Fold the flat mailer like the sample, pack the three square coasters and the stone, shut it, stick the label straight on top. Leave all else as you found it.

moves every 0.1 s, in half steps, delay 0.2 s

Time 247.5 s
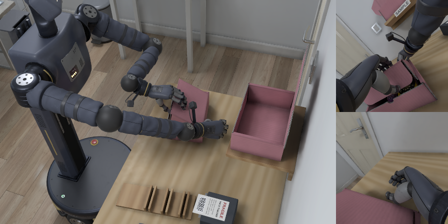C548 R530817520513564576599500484026t515526624i521568625m504567625r488568621l472570609e434747470 L488799524552585490417553517059t515491625i521417625m504417625r488419622l473418609e462786611

Lt500492500i500503500l500501500
hold
Rt500500499
L502502500501498504500t500496500i500502500
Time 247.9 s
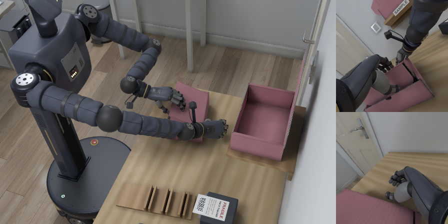C548 R530817520513564576599500484027t515526625i521568625m504567625r488568621l472570609e434747469 L488801524553584490417554517054t515488625i521419625m504419625r487421622l473422609e461787611

L502502500502498512500t500499500i500501500m500501500r500501500
L502504500502498518500t500501500i500499500m500499500r500499500l500499500e505492495
L502504500505498522500t500502500i500497500m500497500r500497500l500497500
L502504500505498522500t500502500i500496500m500496500r500496500l500495500
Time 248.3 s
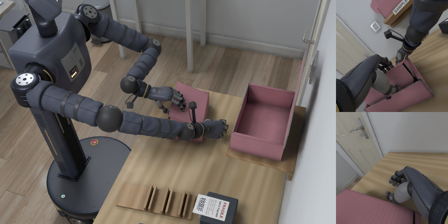C548 R530817520513564576599500484026t515526624i521568625m504567625r488568621l472570609e434747469 L488801524550586490415551516055t515489625i521419625m504419625r487421622l473422609e461787611

L498506502505500522500t500503500i500495500m500496500r500494500l500494500
R503498494t500500501 L492508503505500520500t500507500i500491500m500491500r500489500l500487498
R512484466500498500500 L488510502502500518500i500491500m500492500r500488500
R518472439498498498500 L488514502502500518500i500493500m500493500r500493500l500493499
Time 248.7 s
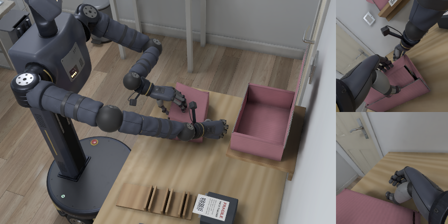C548 R530817520513564576599500484027t515526624i521568625m504567625r488568621l472570609e434747470 L487802525537593493409538517063t514492625i521414625m504414625r487417622l473417609e462786610

R508470424491502493500 L490520501504500518500r500499500
R490474425485508490500 L490526501504500516500m500500501
R472478425480512485500 L492528501502500512500t501500500i500501500m500502501
R462478428475514481500 L494526501501500508500i500502500m501503501
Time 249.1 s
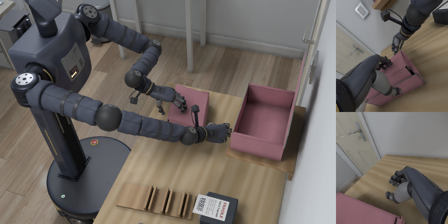C548 R532812509514566574599497484027t515526625i521568625m504567625r488568621l472570609e433745467 L484804525526596495405526518079t514498625i521404625m504404625r487406622l472406607e462787609

R456480429473516481500 L496524501i500503501m501505501
R456480429473516481500t500500499 L498516500i500503501m501506501
R458482429473514481500 L504484501500502502500i500502500m500507501
R460482429473514479500e427534439 L509460507500506502500m500508501e517476506
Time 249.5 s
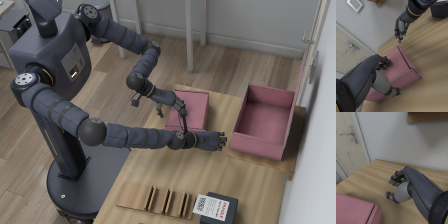C548 R526808493530575559595482475026t515526625i521568625m504567625r488568621l472570609e421742448 L483809525521598496404521518079t515498625i521406625m504403625r487407622l473407608e460789609

R460484429475514479500 L522454527500516502500m500504500
R458484429475516481500 L527464547503528504500m500500499
R458490431473516481500 L530472560503536504500
R459494433473516481500 L531476564501538504500
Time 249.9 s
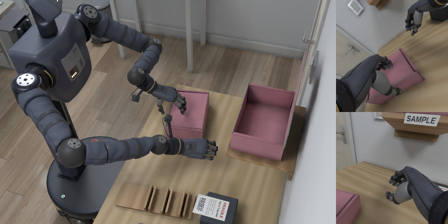C548 R518804476547579540588462471026t515526624i521568625m504567625r488568621l472570609e405749434 L485803528520598495405521523074t515498625i521408625m504410626r487407622l473407608e462785613

R458502429473514479500e440534478 L533478564501538504500m500499500
R458504429475514479500 L532476560503538504500
R460508431475516481500 L532476560503538504500
R460508431473516481500 L530476560501538504500
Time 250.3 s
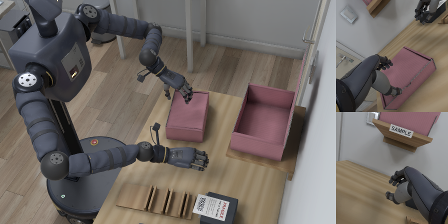C548 R509802460562577517578444470026t515526624i521568625m504567625r488568621l472570609e391756427 L492798541515598492414517548075t515498625i521408625m504409625r487407622l473407608e462778634

R460508431473516479500 L530480558503536504500
R460510429473516479500e461520495 L529482551503536504500
R460510427473516479500 L527488537503538504500
R466512430475514481500 L524492525504538501500
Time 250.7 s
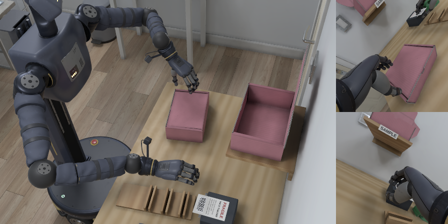C548 R501803444573568496565428474026t515526624i521568625m504567625r488568621l472570609e380763425 L498793553510599490430514570075t515498625i521408625m504408625r487407622l473407608e458768652

R490526441480510487500 L520498515506538501500
R510536456486508490500 L519500509508538503500
R513526478493504495500 L519502509508538503500
L519502509508538503500
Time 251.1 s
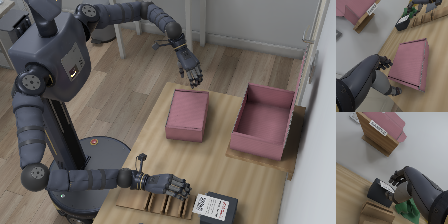C548 R495806429580555477552417482026t515526624i521568625m504567625r488568621l472570609e374766425 L503791560506599491452511587075t515498625i521408625m504408625r487407622l473407608e456763656

R500500500 L517498510506538503500
L517498510506536501500
L519500509508536501500
R500500500 L517502510508534503500e520490471
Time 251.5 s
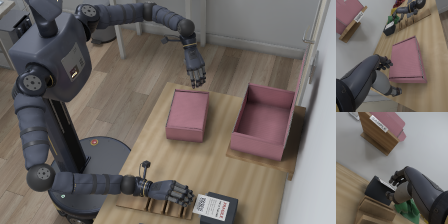C548 R497809426581553474550415484026t515526624i521568625m504567625r488568621l472570609e377769426 L507791562502600496478505598075t515498625i521408625m504408625r487407622l473407608e460763651

L509500505504522501500
hold
hold
hold
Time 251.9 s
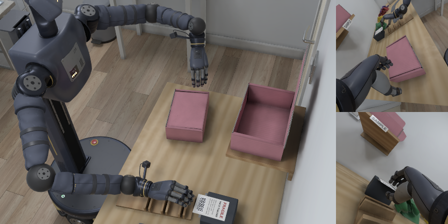C548 R497810426581553474550415484026t515526624i521568625m504567625r488568621l472570609e377769426 L510792564500600500501500600075t515498625i521408625m504408625r487407622l473407608e464761646

R519502493t500504500i500497500m500495500r500496500l500495500 Lt500496500i500506500m500505500r500504500l500504501
R540504484 Lt500489500i500512500m500512500r500511500l500511502
R550504483500502500500i500497500m500495500r499496500l500495500e545506516 Lt500489500i500512500m500512500r500511500l500511501
R545502486t500503500i500497500m500495500r500496500l501495500e543504516 Lt500490500i500512500m500512500r500511500l500513500
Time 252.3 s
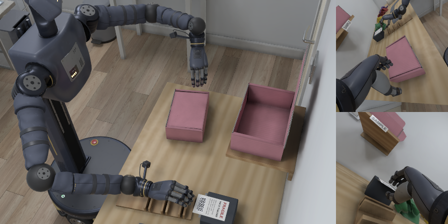C548 R498810425581553474550415484025t515527624i521567625m504567625r488567621l472569609e378769427 L510791564500600500501500600073t515498625i521409625m504409625r487408622l473408608e464761646

R527500492t500503500i500497500m500495500r500496500l501495500 Lt500490500i500512500m500512500r500512500l500511500
Ri500497500m500495500r500496500l500495500 Lt500491500i500505500m500505500r500511500l500504500
R500500498t500503501i500497501m500495500r500496500l500496500 Lt500491500i500505500m500505500r500506499l500504500
Rt500503500i500497500m500495500r500496500l500496500 Lt500499500r500503499
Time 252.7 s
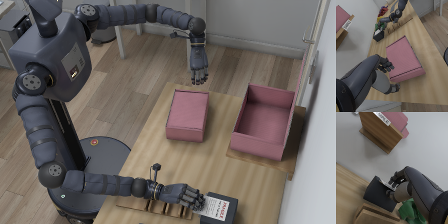C548 R507810423581553473550415483015t515531624i521563625m504560625r488562621l473562609e385771430 L510791564500600500501500600045t515485625i521425625m504425625r487423622l473424609e464761646

R500500500t500504500i500496500m500495500r500496500l500495500 Lt500494498i500507499m500505499r500501500
Rt500505500i500494500m500500499r500496500 Lt500498500i500501500m500501500
Rm500501499r500496500l500497500 Lt500491498i500503499m500502499
R500500500t500505500i500495500r500495500 Lt500500501i500498500m500499500
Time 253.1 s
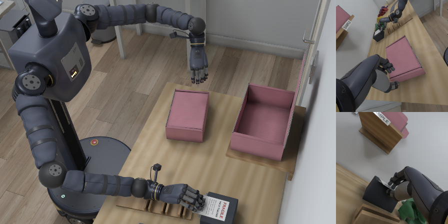C548 R507810422581553473550415483008t515535624i521559625m504555626r488557621l472556609e385771430 L510791564500600500501500600032t515478624i521431625m504430625r487430621l473428609e464761646

R498492500t500506500i500498500
R492482503t500506498i499496498m500499499r500498500l500498500 Li500498501
R485476506t501511496i499493497m500497499r500498499
R473470510t502515493i499491496m500496498r500497499
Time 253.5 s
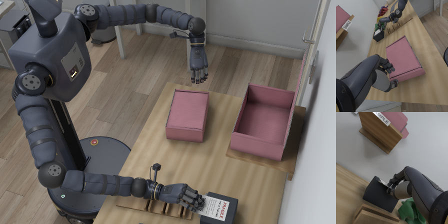C548 R507810423581553473550415483003t515538625i521555626m504556625r487553622l472553609e385770430 L510791564500600500501500600028t515474624i521431625m504431625r487430622l473428609e464761646

R463458511m500496499
R457448514t502514494i500491497
R452432517t501513495m500496499r501499500e450458474
R453424525e450456476
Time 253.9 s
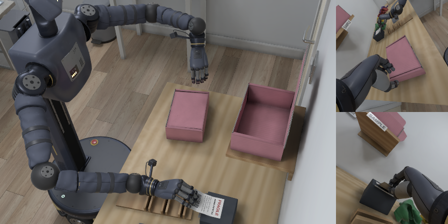C548 R502804424580553473550415483000t515543623i521553625m504555624r487550621l472552609e379767426 L510792564500600500501500600030t515475625i521431626m504430625r487430622l473428609e464761646

R461432542498498500500m500496498r500499500e461464483
R474452560498496500500
R487474581496494501500
R497492597494494499500
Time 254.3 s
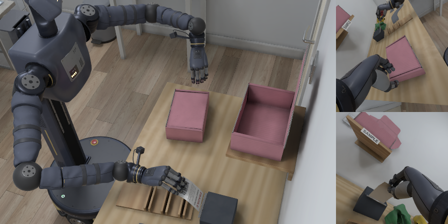C548 R492789430581553473550415484000t515542623i522553625m504554625r488549621l472552609e369759422 L510791564500600500501500600030t515475625i521431626m504430625r487430622l473428609e464761646

R502500607494492499500e536520511
R502502607494492499500e542518512
R500500607494492499500e547520516
R500500607494492501500e549522520
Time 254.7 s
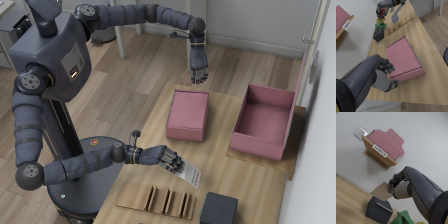C548 R491785449582551475550414489000t515542623i522553625m504554625r488549621l472552609e373761423 L510791564500600500501500600030t515475625i521431626m504430625r487430622l473428609e464761646

R500500607496494501500e552528525
R500500607496494499500e557530531
R500500607494492499500e557530535
R500500605494492499500e558530539
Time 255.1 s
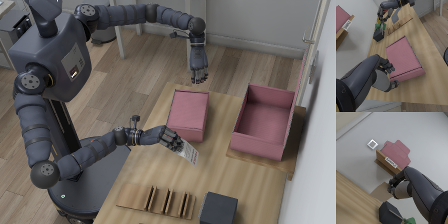C548 R491785472583550477551414496000t515542623i522553625m504554625r488549621l472552609e383765427 L510791564500600500501500600030t515475625i521431626m504430625r487430622l473428609e464761646

R500500605494492501500e561530544
R500500607494492501500e564528552
R500498607494492499500e562528558
R500500607494494499500e561528562
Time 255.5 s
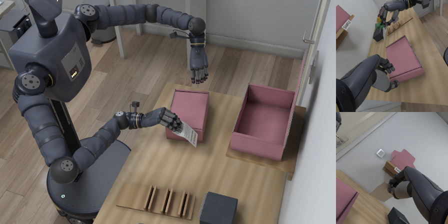C548 R490785495585549479550414502000t515542623i522553625m504554625r488549621l472552609e396772435 L510792564500600500501500600030t515475625i521431626m504430625r487430622l473428609e464761646

R500500607494494499500e558526567
R500500605494492501500e554524571
R500500605494492501500e550520574
R501502599496494499500e546518572 L500500500
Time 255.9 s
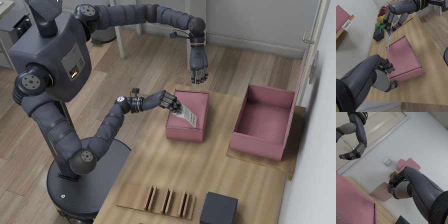C548 R491785518586547481549413508000t515542623i522553625m504554625r488549621l472552609e409778449 L510791564500600500501500600030t515475625i521431626m504430625r487430622l473428609e464761646

R500500563498496498500
R499500522
hold
hold
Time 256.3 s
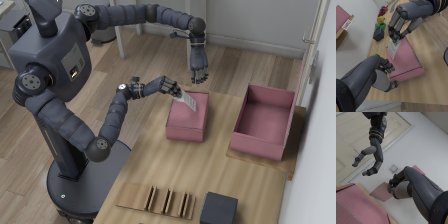C548 R490785538587546483549414513000t515542623i522553625m504554625r488549621l472552609e417782463 L510792564500600500501500600030t515475625i521431626m504430625r487430622l473428609e464761646

hold
hold
R517506506500510500500
R532514512500518500500
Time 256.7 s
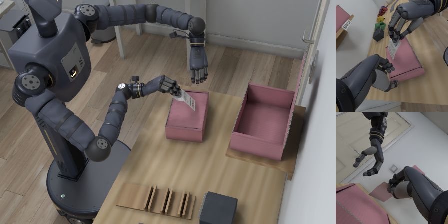C548 R490785538587547484549414513000t515542623i522553625m504554625r488549621l472552609e417782463 L510791564500600500501500600030t515475625i521431626m504430625r487430622l473428609e464761646

R536518515500522500500
R532518514500520500500
R519520507500512500500t502513495i498491496m501496498r500499500
R505526503500504502500
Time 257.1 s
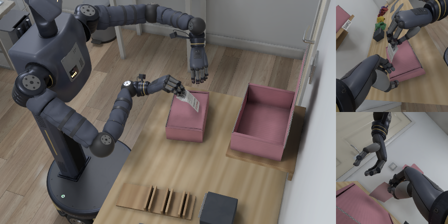C548 R496788539585547474550414508000t515542623i522553625m504554625r488549621l472552609e420784471 L510791564500600500501500600030t515475625i521431626m504430625r487430622l473428609e464761646

R490532501501500504500e495508505
R482534504503500506500e492510503
R481536507503500508500e491514505
R481538509503500508500e489518506
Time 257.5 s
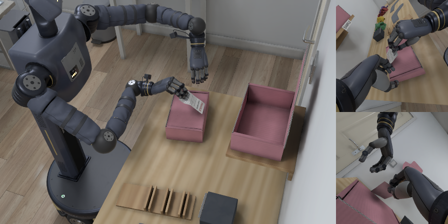C548 R497793540583548470551414505000t515542623i520553625m505554624r487548621l472552609e420787476 L510791564500600500501500600030t515475625i521431626m504430625r487430622l473428609e464761646

R485538506503500510500e489516506
R488536504503500510500e490514503
R494524503
hold
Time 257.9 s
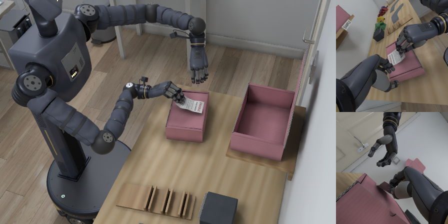C548 R494801542580553471556417503000t515542623i520553625m505554624r487548621l472552609e418790477 L510792564500600500501500600030t515475625i521431626m504430625r487430622l473428609e464761646

hold
R500500498
hold
hold
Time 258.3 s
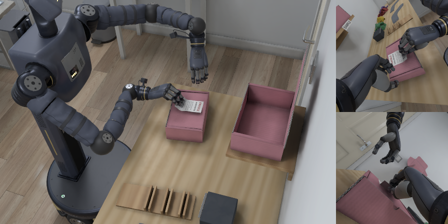C548 R493805542578555471558419503000t515542623i520553625m505554624r487548621l472552609e417791477 L510791564500600500501500600030t515475625i521431626m504430625r487430622l473428609e464761646

hold
hold
hold
Rt501506497i500496498m500498499 L497512462
R500498498t500499500i500499500m500499500r500499500 L492522424
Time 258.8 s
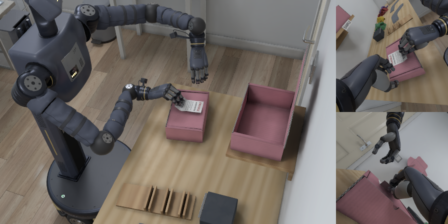C548 R493805542578555471558419503000t515542623i520553625m505554624r487548621l472552609e417791477 L510791564500600500501500600030t515475625i521431626m504430625r487430622l473428609e464761646

R502496498t500498500i500501500m500502500r500502500l500502500 L489528405
R504494497t500498500i500503500m500503500r500503500l500503500 L489528407
R504494501t500497500i500504500m500505500r500505500l500505500 L488528415
R504494501t500493500i500508500m500506500r500508500l500508500 L490532429
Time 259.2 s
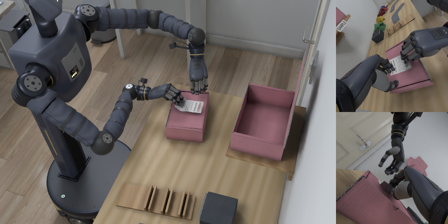C548 R493804542578555471558419503000t515540624i520553625m505554624r487549621l472552609e417791477 L509796548500600500501500600030t515475625i521431626m504430625r487430622l473428609e467764637

R504494501t500491501m500505501r500512500l500507500 L494540456
Rt500491501i501505500r500509500l500507500 L498546484e497514490
R502498500t500493501r500506500l500505500 L500542498
R498498500m499501500 L500530502
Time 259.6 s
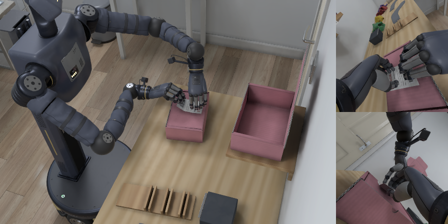C548 R494803542578555471558419503013t515533624i520561625m505561625r487559621l472561609e418791477 L507804536500600500501500600030t515475625i521431626m504430625r487430622l473428609e469768626

R492498501 L498528502t499500500
R488498504
R482498504t498503499 Lt498500500
R477496507t497504499
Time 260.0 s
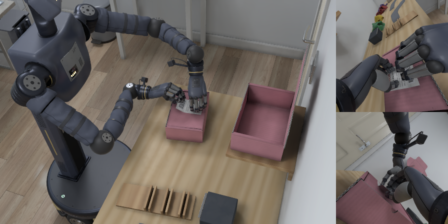C548 R493803542578555471558419503021t517526625i521562625m504562625r487563621l472565609e418790477 L507806535501600500501500600030t516476625i521431625m504431625r487430622l473428609e469769626

R469494510 Lt497499500
R471498506500500502500t499503499
R468502504t501502500e496506499 Lt497498500
R467500507e496504499
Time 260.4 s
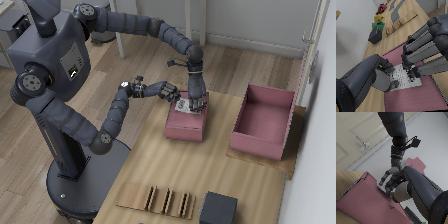C548 R488802543579555472558419503018t514530624i521562625m504562625r487563621l472565609e417792477 L507806535501600500501500600031t516477624i521431625m504431625r487430622l473428609e469769626

R478498503e498504500 Li501499500m499500501
hold
hold
R506502499
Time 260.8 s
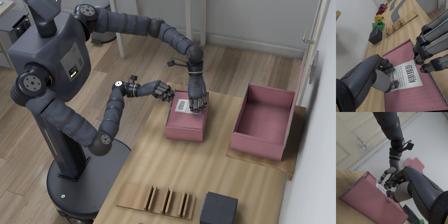C548 R481801544578555471558419503016t515532624i521562625m504562625r487563621l472565609e416793477 L507806535501600500501500600031t515476624i521431625m504431625r487430622l473428609e469769626

Lm500500501
Lt498497500i500499501
R506504499
R508504501
R508504501
Li499498500m501499501
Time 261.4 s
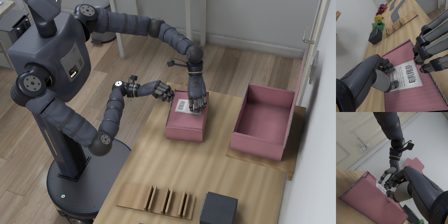C548 R482802544578555471558419503016t515532624i521562625m504562625r487563621l472565609e416793477 L507806535501600500501500600031t515477625i521431626m504431625r487430622l473428609e469769626

Lt498496499
hold
R499498492 L501522506t497496499
R482486470 L495504509
R470474444 L482488513i500499500
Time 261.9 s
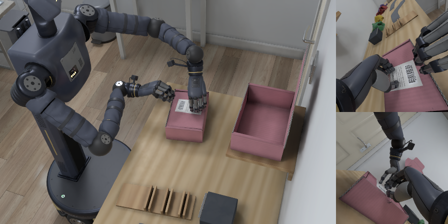C548 R482802544578555471558419503016t515532624i521562625m504562625r487563621l472565609e416793477 L507806535501600499501501600031t515476624i521430626m504431625r487430622l473428609e469769626

R474468425e478476426 L457486514t501501500
R483466418e477466418 L441490514t502502501i500501500m500500499
R488468415e469466417 L441502514t502503501
R490470413e463464418 L453510510m499500499
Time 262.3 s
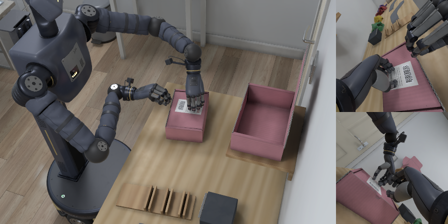C548 R478797534578556472559419503016t515532624i521562625m504562625r487563621l472565609e412791467 L503804537500600500501500600028t513473624i521429626m505430626r487430622l473428609e468769630

R490470413e457460421 L472522504
R492472424e459464433 L488526502
R494484456
Li501500500
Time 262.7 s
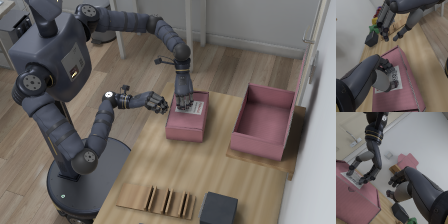C548 R476790516578556472559419503016t515532624i521562625m504562625r487563621l472565609e405783449 L493806539500600500501500600030t515476625i521430626m504430625r487430622l473428609e465770635

L500516502t503499500
R504502501
Rt500493500i500506500m500507500r500506500l500507500 L498506502t503506500i500494500m501494500r500494500l500495500
Rt500485500i500515500m500515500r500511500l500513500 L500476502t503516500i500484499m501484500r500488500l500486500
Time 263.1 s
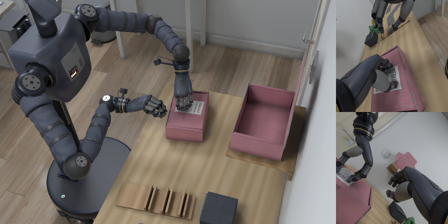C548 R475788510578556472559419503016t515532624i521562625m504562625r487563621l472565609e402780444 L493806539501600500501500600031t513476624i521430626m504430625r487430622l473428609e465770635

Rt500478500i500522500m500521500r500518501l498521500 L506448511t503522499i500479499m501480500r500487500
Rt500482500i500518500m500516500l501515501 L515440536500494500500t500513500i500487500m500488500r500489500
Rm500510500r500513500 L521450564500490500500t499504500i500497500m500497500
Rl502502500 L525460581500490500500t498498500l500499500
